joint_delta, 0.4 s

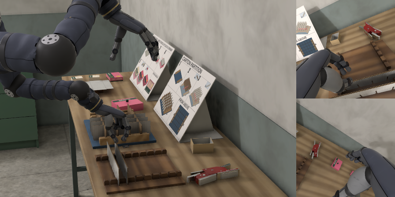R joints 87 27 -66 104 -123 101 -113, 558 -69 463, 0 0 -100, 100 0 0, 96, tips 15 -12 123, 21 106 124, 4 106 125, -13 107 122, -28 104 102. L joints 7 29 -32 109 0 -63 65, 513 176 107, 16 -23 -96, -94 -32 -8, 13, tips 15 -33 124, 24 -61 125, 6 -61 125, -10 -40 66, -21 -39 59. Torso joints 854. Base. Camera 509 -1454 789, 6 95 -31, 100 -7 -1

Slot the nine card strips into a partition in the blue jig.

L523486460463523545448499t500500500i500500500m500500500r500500500l500500500 B500500500
